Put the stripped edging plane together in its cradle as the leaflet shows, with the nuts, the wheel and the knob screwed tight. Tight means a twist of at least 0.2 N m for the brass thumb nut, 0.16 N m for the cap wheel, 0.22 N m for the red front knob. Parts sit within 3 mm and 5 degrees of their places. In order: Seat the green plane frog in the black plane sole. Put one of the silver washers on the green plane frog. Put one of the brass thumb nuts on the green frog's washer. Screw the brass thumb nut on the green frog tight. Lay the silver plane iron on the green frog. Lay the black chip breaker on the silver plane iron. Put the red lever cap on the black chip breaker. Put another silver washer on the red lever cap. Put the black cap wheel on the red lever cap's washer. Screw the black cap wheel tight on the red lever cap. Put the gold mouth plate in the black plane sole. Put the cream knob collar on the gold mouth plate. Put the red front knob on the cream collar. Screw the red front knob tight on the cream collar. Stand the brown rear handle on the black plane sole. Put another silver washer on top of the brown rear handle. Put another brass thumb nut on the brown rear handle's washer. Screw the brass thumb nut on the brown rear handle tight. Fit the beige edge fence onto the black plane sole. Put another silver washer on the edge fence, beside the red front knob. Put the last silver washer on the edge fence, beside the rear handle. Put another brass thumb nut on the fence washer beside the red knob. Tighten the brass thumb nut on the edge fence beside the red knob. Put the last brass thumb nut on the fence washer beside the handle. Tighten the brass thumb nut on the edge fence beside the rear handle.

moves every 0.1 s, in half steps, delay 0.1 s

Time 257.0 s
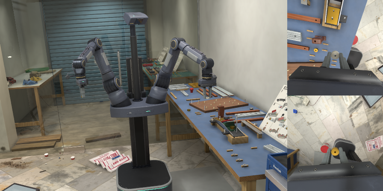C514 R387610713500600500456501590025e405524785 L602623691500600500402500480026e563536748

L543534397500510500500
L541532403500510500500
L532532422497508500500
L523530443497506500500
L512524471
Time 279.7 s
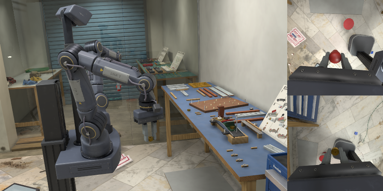C514 R502609504501600500410501456025e431524520 L450606747501600500509500400036e425525676

B546473500
B553470500
B557468500
B558467499
B556468499
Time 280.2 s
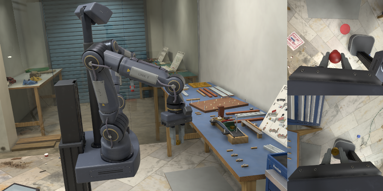C514 R531610491500600500410500456025e459524508 L479606734500600500509500400036e452525664

B551471500
B541476500
B533481500
B521488500
B511495500
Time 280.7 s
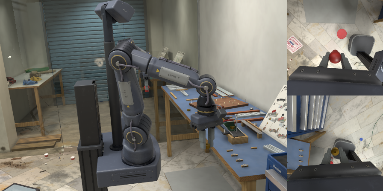C514 R552610482500600500410500456025e480524499 L501606725500600500509500400036e473525655

B511501500
B523508500
B538513500
B548517500
B552518500
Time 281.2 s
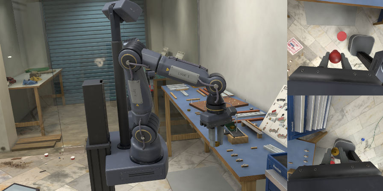C514 R565610488500600500410501456025e494524505 L514606731500600500509500400036e487525661

B550517500
B538513500
B524508501
hold
hold
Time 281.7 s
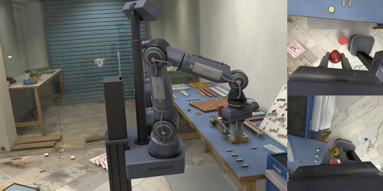C514 R582610496500600500410500456025e509524512 L530606739500600500509500400036e503525668

hold
hold
hold
hold
hold
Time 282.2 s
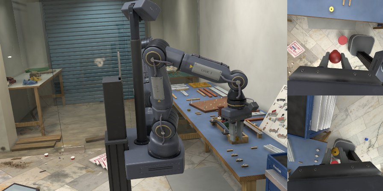C514 R581610496500600500410500456025e510524512 L529606738500600500509500400036e503525668

L503496494
L515494486
L538502467
L561512447
L581520428
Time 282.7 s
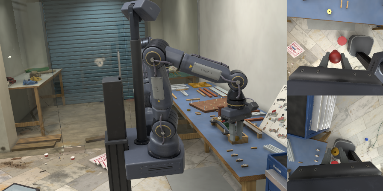C514 R581610496500600500410500456025e510524512 L539607731500600500509500400036e501524667

L594524420
L598526416
L602526414
L602526414
L599526414
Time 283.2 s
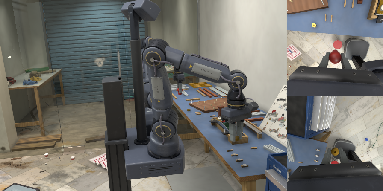C514 R581610495500600500410500456025e510524512 L562614711500600500509500400036e504525668

L598526416
L598526416
L599526417
L598526416
L599526414
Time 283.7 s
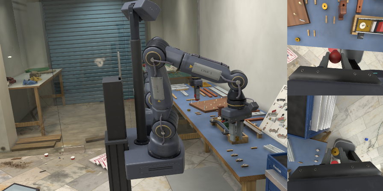C514 R581610495500600500410500456025e510524512 L587621690500600500509500400036e520527671

L598526416499498499500
L594524420
L588524423
L573524437
L554524452
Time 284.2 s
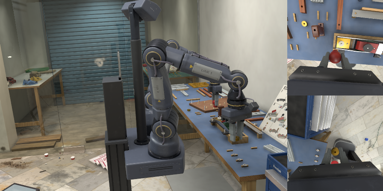C514 R581610495500600500410500456025e509524512 L612628669500600500510500401036e541533668

L531524471
L511520491
L500512500
hold
hold
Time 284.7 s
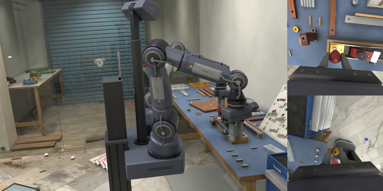C514 R581610495500600500410500456025e509524512 L615632666500600500510500401036e546535666

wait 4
L497500500
L497504500
L496508499
L494510500
L494510500
L494510500
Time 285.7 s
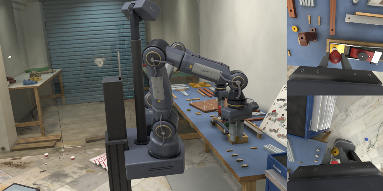C514 R581610495500600500410500456025e509524512 L615634666500600500510500401036e547536666

L494510500
L494508500
L494508500
L494508500
L494510500
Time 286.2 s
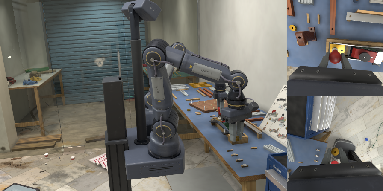C514 R581610495500600500410500456025e509524512 L614637666500600500510500401036e547536667

L494510500
L494510500
L496506499
L497506500
L497506500
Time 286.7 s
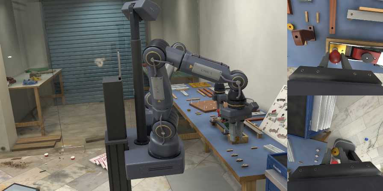C514 R581610495500600500410500456025e509524512 L613639666500600500510500401036e548537667

L499508501
L500510500
L499508501
L499506499
L499504499
